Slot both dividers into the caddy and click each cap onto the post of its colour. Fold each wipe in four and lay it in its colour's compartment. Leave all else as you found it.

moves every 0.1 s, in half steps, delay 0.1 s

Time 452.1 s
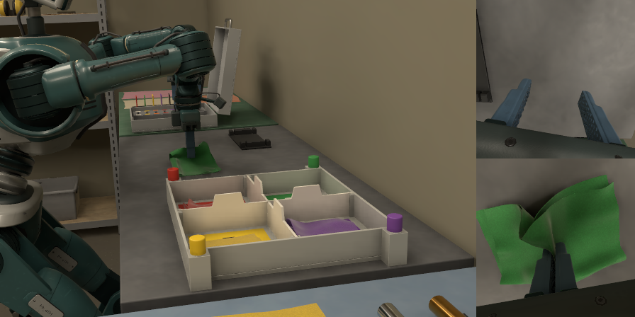C514 R465595619500600500518500402003e475522547 L459573685500600500400500498060e391529717

hold
hold
R500488500
R500476500
R500470500
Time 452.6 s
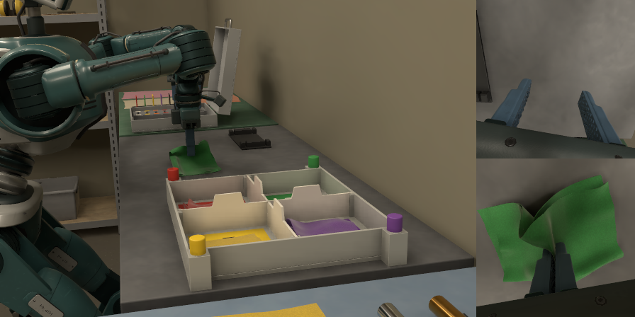C514 R465593619500600500518500402003e475521546 L459573685500600500400500498060e391529717

R500468500
R500470500
R500470500
R500470500
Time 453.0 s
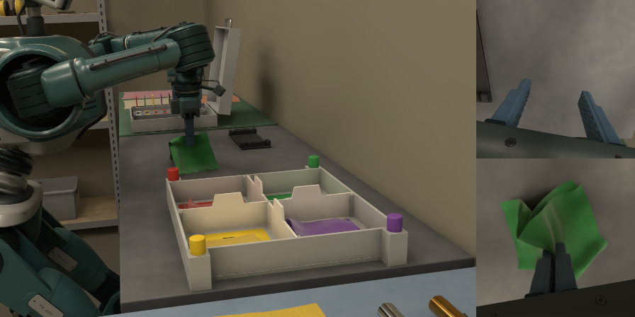C514 R465586619500600500519500402003e474518545 L459573685500600500400500498060e391529717

R500470500
R500470500
R502470499
R502470496e495478496
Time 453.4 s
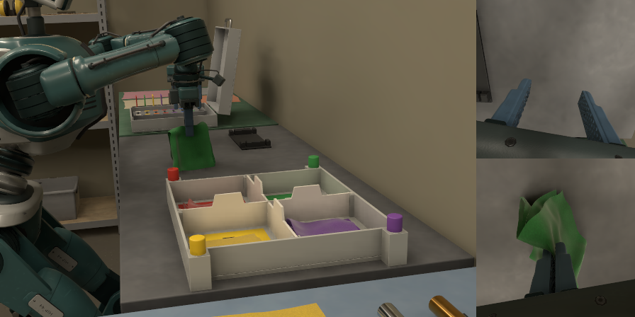C514 R465579619500600500519500402003e474515545 L459573685500600500400500498060e391529717

R505466492
R507454489
R509444483
R516446476
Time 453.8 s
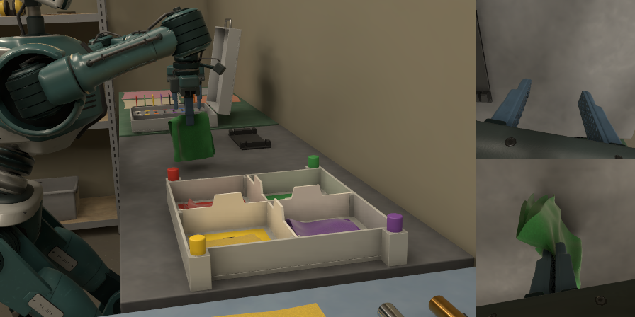C514 R467571617500600500518500402003e473510542 L459573685500600500400500498060e391529717

R520452471
R528464465
R532474457
R536484451
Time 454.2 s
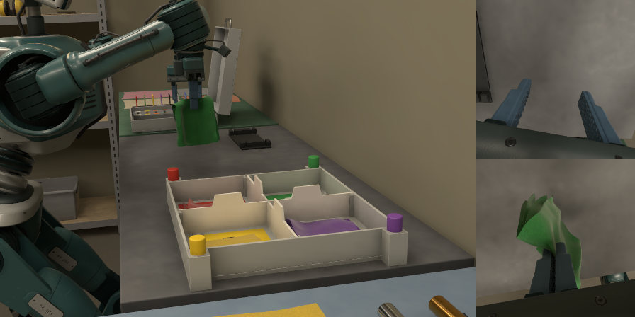C514 R472561610500600501518501402003e473507534 L459573686500600500400500498060e391529717

R539488448e499496452
R541490447499498498500
R541488447
R541488447
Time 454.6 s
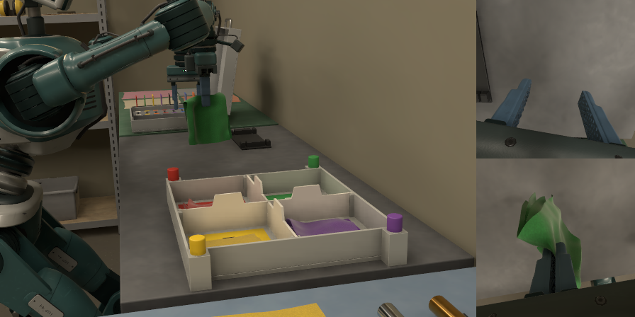C514 R480558599500600500519500402003e473507523 L459573686500600500400500498060e391529717

R541488447
R541488447
R540488446
R541488447e491496461
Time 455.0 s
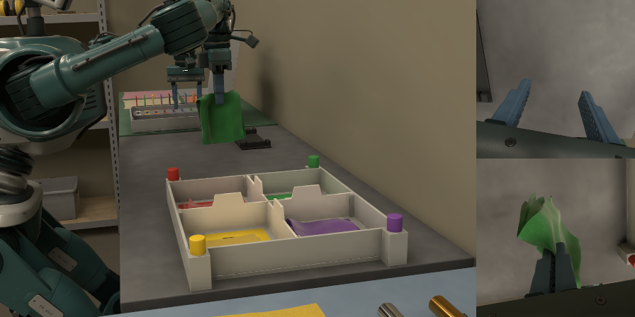C514 R489556587500600500519500402003e472509513 L459573685500600500400500498060e391529717

R541488447e490496464
R539490448
R538494447
R540496446
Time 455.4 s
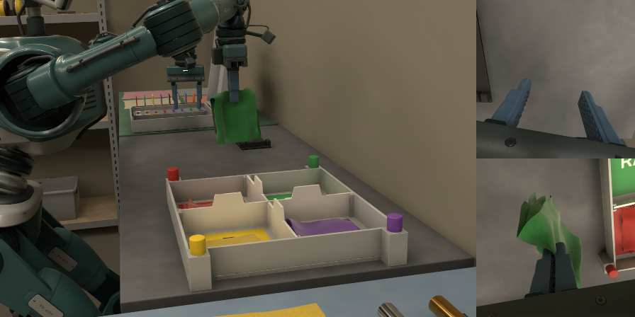C514 R497553576500600500519500402003e470509506 L459573685500600500400500498060e391529717

R540498446
R540500446
R540504446
R540506446
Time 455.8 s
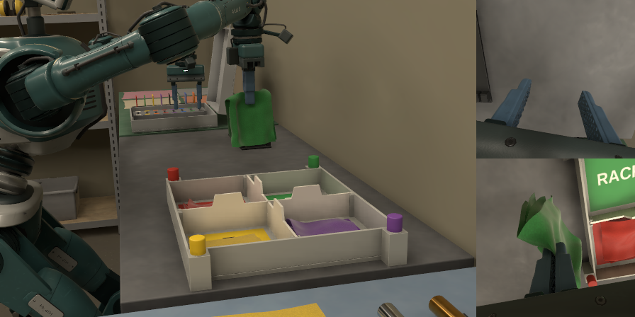C514 R506553564500600500519500402003e469512499 L459573685500600500400500498060e391529717

R538508447e490504476
R538510447
R540508446
R539510444
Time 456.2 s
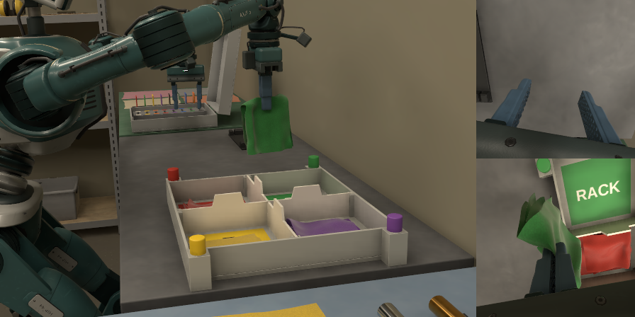C514 R514555552499600500519500402003e467514495 L459573685500600500400500498060e391529717

R538510447499502498500
R530506456
R519504470
R511502484
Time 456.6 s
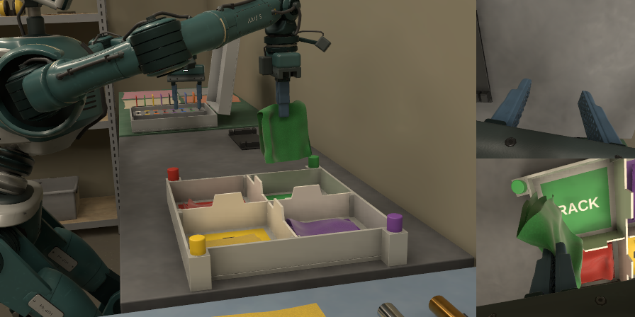C514 R521556541500600500519500402003e467516492 L459573685500600500400500498060e391529717

hold
hold
hold
hold
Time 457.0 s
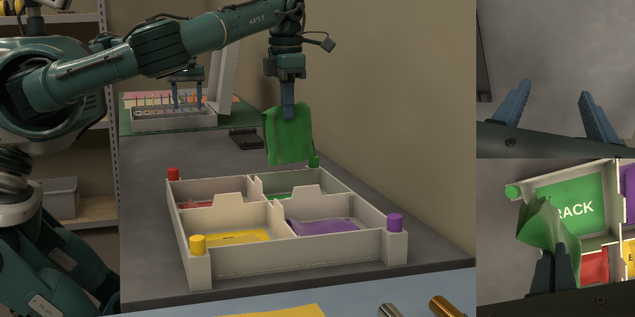C514 R522557540500600500518500402003e467516492 L459573686500600500400500498060e391529717

hold
hold
hold
hold
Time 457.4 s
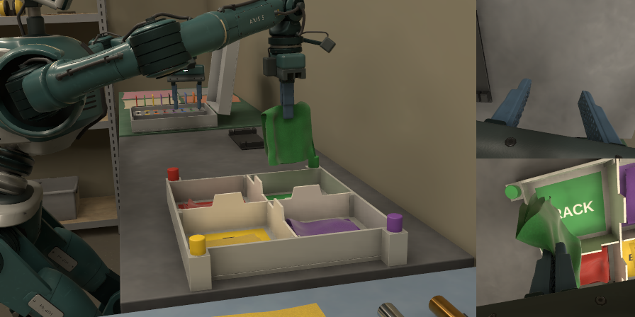C514 R522557540500600500518500402003e467516492 L459573685500600500400500498060e391529717

hold
hold
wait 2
R498502508
R495504519
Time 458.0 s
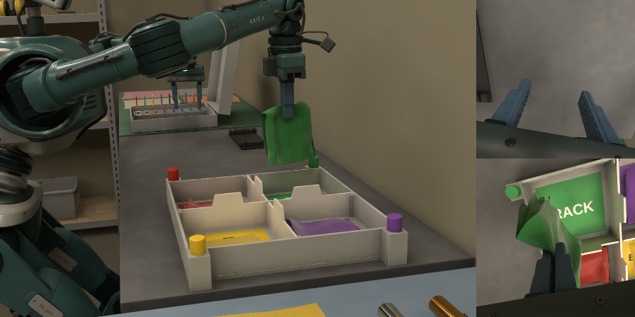C514 R522557540500600500518500402003e467516492 L459573685500600500400500498060e391529717

R491506531
R491506538
R490506541e507494519
R488508542e507492519
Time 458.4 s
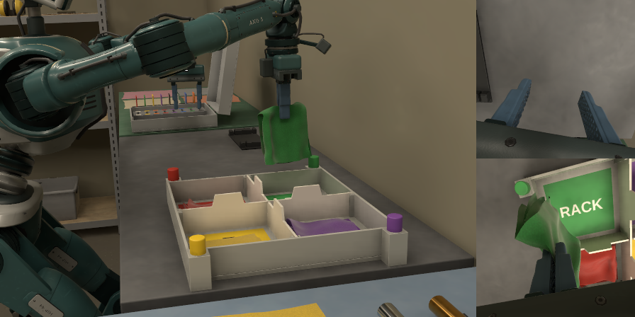C514 R520558547500600500519500402003e469515496 L459573685500600500400500498060e391529717

R488506542
R488508542
R490510541
R491512536
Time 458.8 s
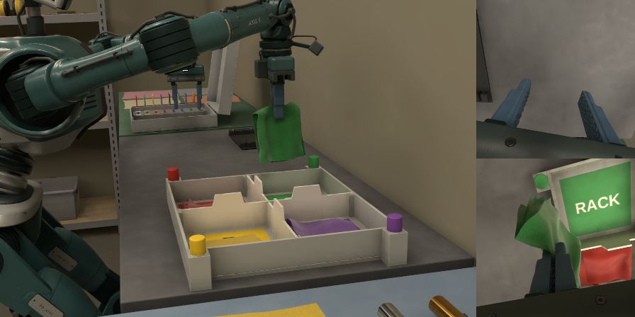C514 R518560556500600500519500402003e471515501 L459573685500600500400500498060e391529717

R493518527
R495526519
R498534508
R500538500
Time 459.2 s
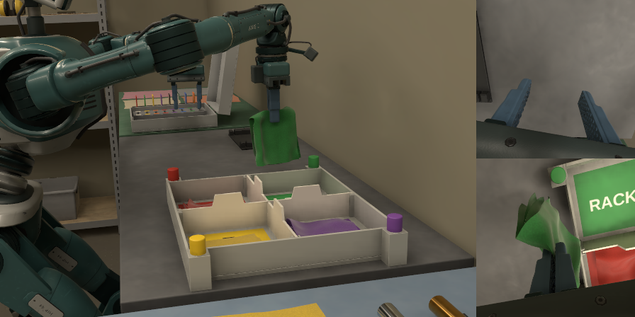C514 R517564562500600500519500402003e472517503 L459573685500600500400500498060e391529717

R501536490
R503530482
R506522471
R509516464e491502477
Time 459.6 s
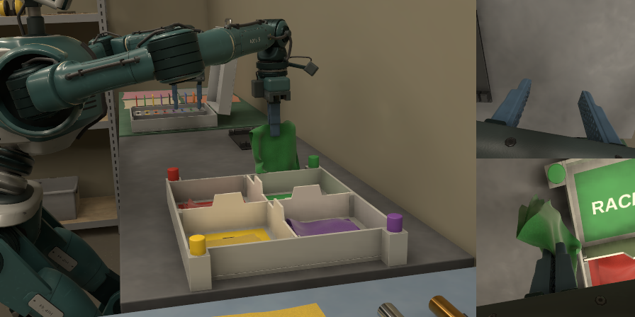C514 R517572559500600500519500402003e472521499 L459573685500600500400500498060e391529717

R509514462
R508512460
R509514457
R510516459
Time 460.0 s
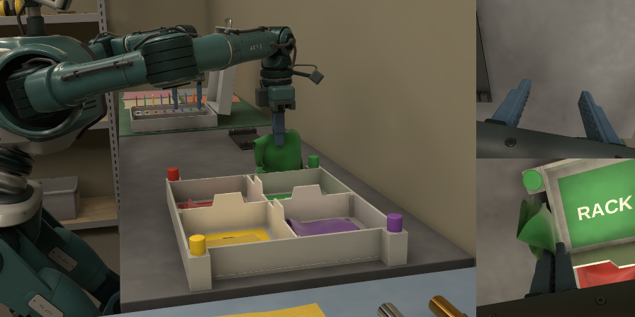C514 R519575551500600500519500402003e469522494 L459573686500600500400500498060e391529717

R511518463
R509522464
R509524464
R510524466
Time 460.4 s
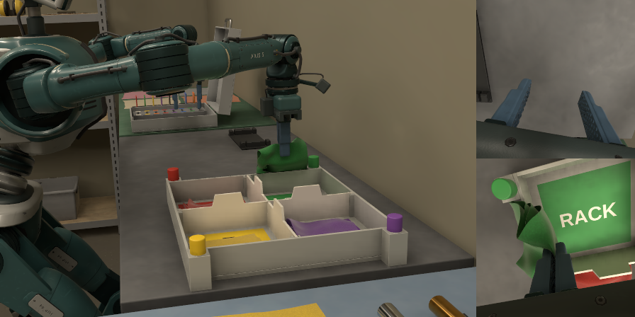C514 R521579543500600500519500402003e468525489 L459573686500600500400500498060e391529717

R508520474
R505516481
hold
R501502497
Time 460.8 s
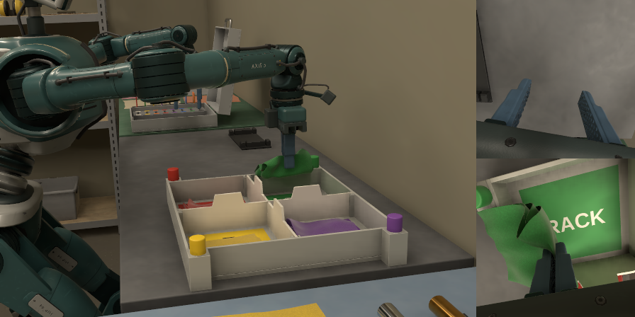C514 R522583537500600500519500402003e467527487 L459573685500600500400500498060e391529717

hold
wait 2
R501504495
R503508489
R505514481
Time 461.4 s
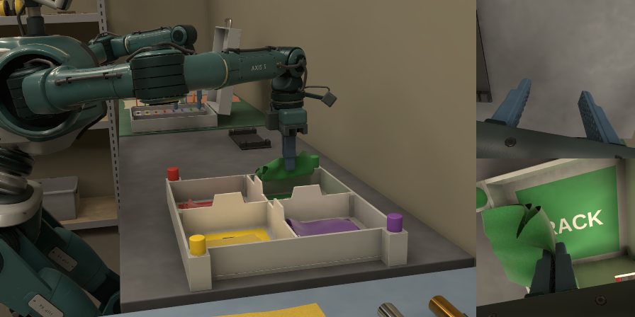C514 R522584536500600500519500402003e466527487 L459573685500600500400500498060e391529717

R505518478
R506520475
R506520475e495502491
R505520474
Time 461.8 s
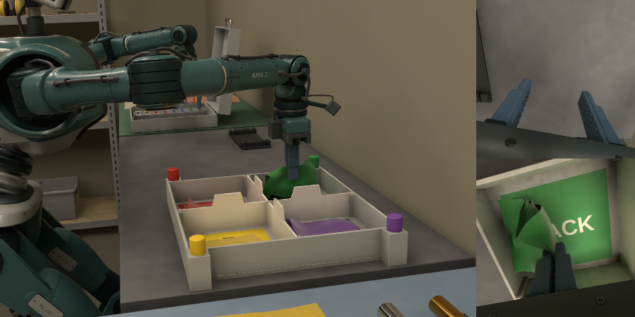C514 R524588531500600500519500402003e465529485 L459573685500600500400500498060e391529717

R506518475
R506520475
R507520477
R504522476
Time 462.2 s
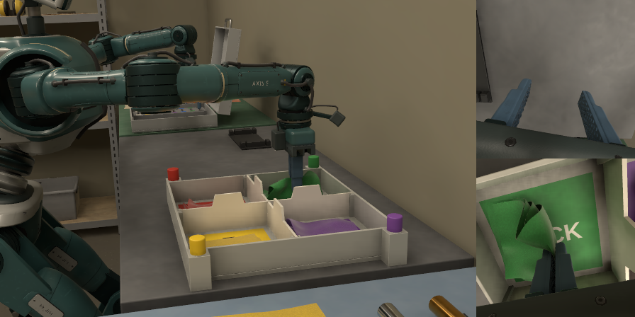C514 R525592526500600500519500402003e464530483 L459573685500600500400500498060e391529717

R504522476
R506522475
R505520478
R504518484
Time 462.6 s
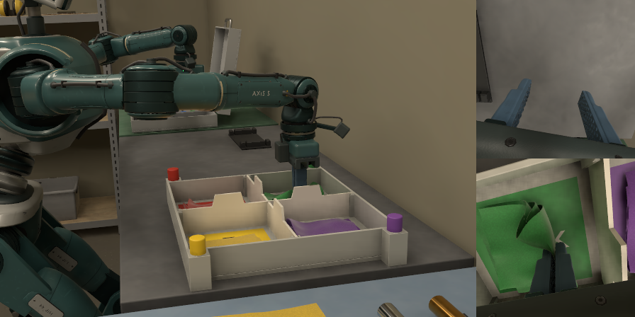C514 R526597521500600500519500402003e463532481 L459573685500600500400500498060e391529717

R502514487
R500510493
hold
hold
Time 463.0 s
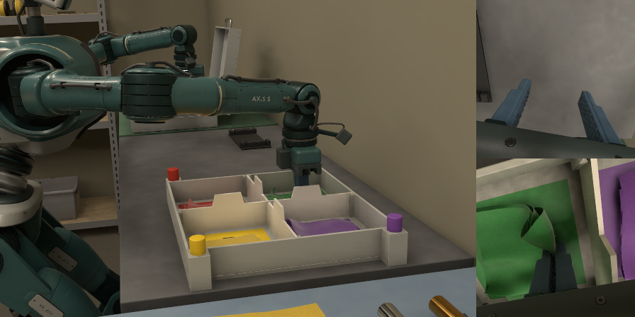C514 R526599519500600500519500402004e463533481 L459573685500600500400500498060e391529717

hold
R500500500500500500512
R502498499500500500519
R501496497
R501492497
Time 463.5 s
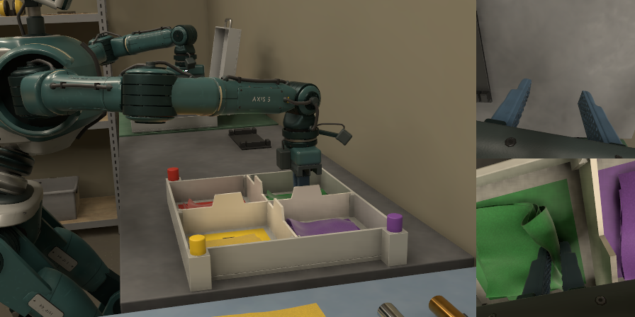C514 R526598519500600500519500402022e463533481 L459573685500600500400500498060e391529717

R502490492
R503488489
R500482493
R501474497
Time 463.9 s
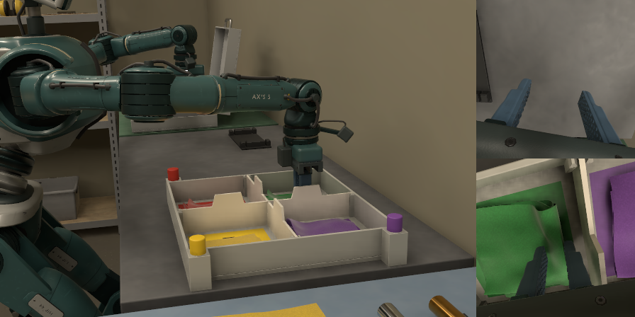C514 R527596517500600500519500402022e462532480 L459573685500600500400500498060e391529717

R500470500
R500470500
R499460503e498478501
R500448504500500500507
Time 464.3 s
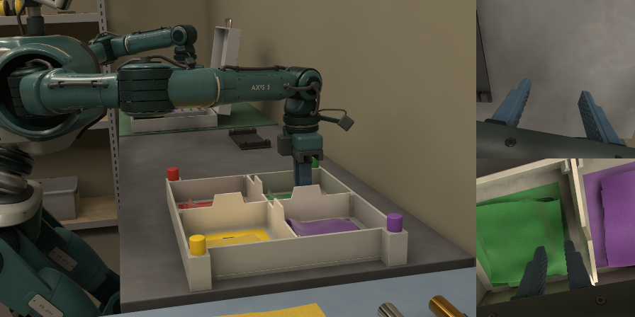C514 R527590517500600500519500402022e462529480 L459573685500600500400500498060e391529717

R500444512
R501446518500500500509
R502450522
R502448527500500500508
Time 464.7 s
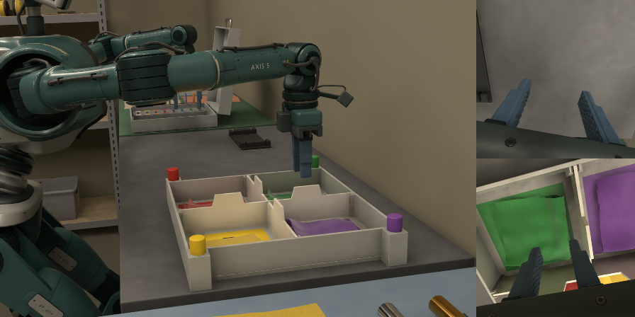C514 R527578520500600500519500402038e463525482 L459573685500600500400500498060e391529717

R502450527
R501450525500500500505
R502460522
R502472515
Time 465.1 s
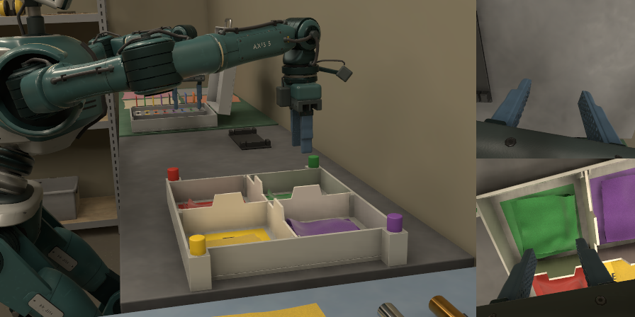C514 R527567525500600500519500402051e465521486 L459573685500600500400500498060e391529717

R501486509
hold
hold
hold
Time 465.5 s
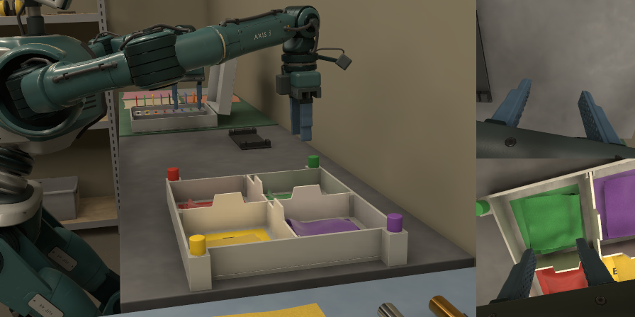C514 R527564527500600500519500402051e465520487 L459573685500600500400500498060e391529717

R492494498500500500506
R479488496500500500518e486488485
R469480495
R462474495500500500521
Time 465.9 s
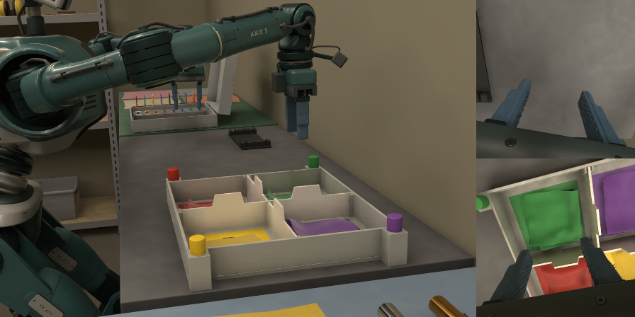C514 R524562526500600500519500402069e463518484 L459573685500600500400500498060e391529717

R456470494
R456470494500500500516
R457470495
R457474495499500503510
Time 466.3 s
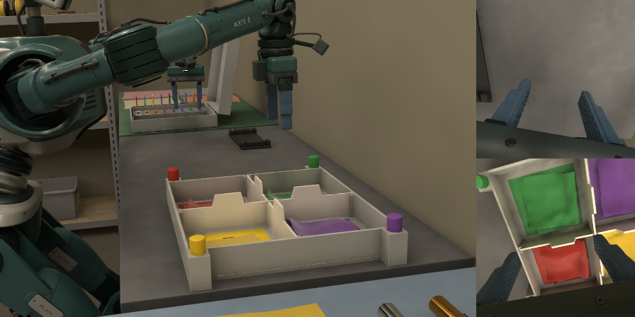C514 R514555525501600500518500402093e458517479 L459573685500600500400500498060e391529717

R465478496
R476484496
R487492498
hold
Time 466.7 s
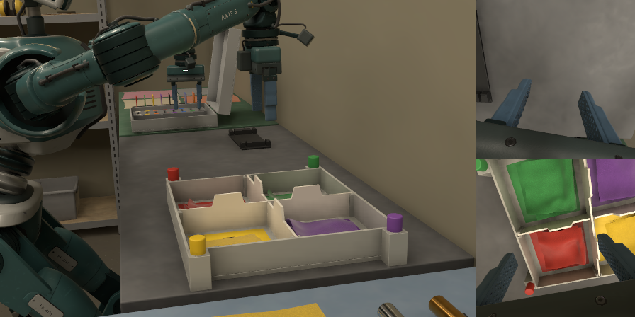C514 R509552524500600500519500402100e455517476 L459573685500600500400500498060e391529717

hold
hold
R504510507500500500492
R507522515500500500475
R509536523
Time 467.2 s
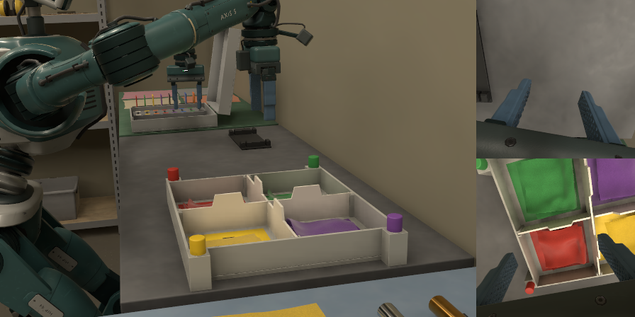C514 R509553525500600500519500402100e456517477 L459573685500600500400500498060e391529717

R510544529500500500460
R512548532500500500460e517508516
R512550532502500499460e514504515
R512548532502500499460e518512517
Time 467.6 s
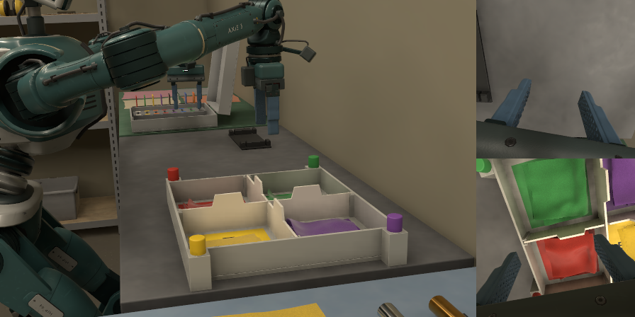C514 R512563532500600500518500402082e460519480 L459573685500600500400500498060e391529717

R511548530500500500460e518514517
R512550528500500500460
R510552524500500500460
R508554516500500500466
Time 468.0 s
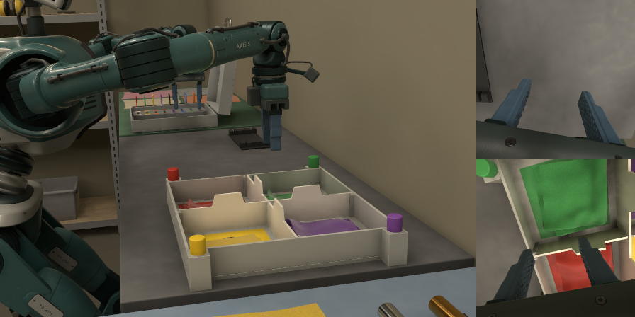C514 R514574538500600500519500402046e464522484 L459573686500600500400500498060e391529717

R507556512500500500467
R505558509
R504558507502500499476
R504558507
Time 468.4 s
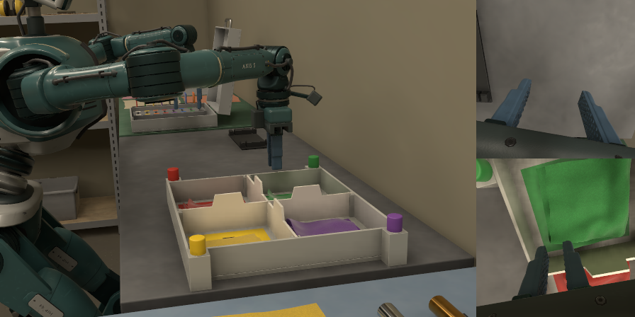C514 R515586540500600500519500402010e465528485 L459573685500600500400500498060e391529717

R503556505
R502546503e506514506
R501534502e501504502
R500520500e501502502
